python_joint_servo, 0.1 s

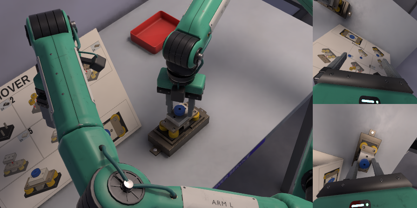R joints 118 21 -112 113 -69 70 163, 473 -27 94, 0 1 -100, -99 -17 0, 42. L joints 117 30 -102 77 -67 97 -134, 661 182 251, 0 0 -100, 0 100 0, 110. Torso joints 540. Camera 172 745 1073, 28 -59 -76, -91 -42 -1
right.servo_j([2.066, 0.362, -1.963, 1.973, -1.207, 1.215, 2.853])
right.gripper.move(0.042)
left.servo_j([2.049, 0.522, -1.788, 1.348, -1.178, 1.690, -2.336])
left.gripper.move(0.110)
torso.move(0.540)

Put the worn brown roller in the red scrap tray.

right.servo_j([2.075, 0.365, -1.954, 1.971, -1.194, 1.227, 2.850])
